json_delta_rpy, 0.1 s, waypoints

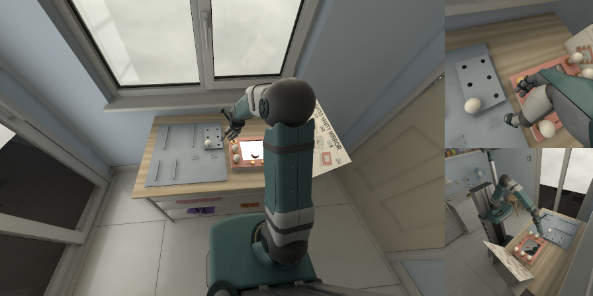R 579 94 890, -4 57 -82, 50 -70 -50, 50, tips 15 14 124, 24 79 125, 6 79 125. Base. Head -5 52. Camera 15 166 1528, 61 -6 -79, -9 -100 0

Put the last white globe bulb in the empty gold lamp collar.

{"arm": {"position": {"x": 18.8, "y": 36.7, "z": 1.0}, "rotation": {"roll": -11.6, "pitch": -7.4, "yaw": 33.2}, "grip": 0.53, "thumb": {"thumb_x": -0.6, "thumb_y": -0.9, "thumb_z": -0.2}, "index": {"index_x": 1.4, "index_y": 0.2, "index_z": -0.1}, "middle": {"middle_x": -0.7, "middle_y": 0.7, "middle_z": 0.0}}, "base": {"forward": -0.1, "left": 0.0, "turn_left": 0.0}, "head": {"pan": -0.2, "tilt": 0.0}}
